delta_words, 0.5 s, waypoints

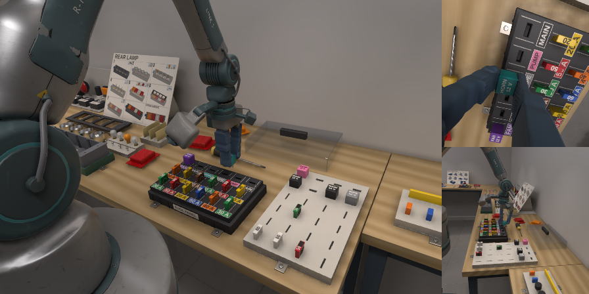R -24 435 692, -2 100 -4, -58 -4 -82, 25. Base. Camera 504, -5 49 87, 100 9 0

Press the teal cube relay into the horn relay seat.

R left 53 down 13 away 21 tipleft 1 close 25 B500500500
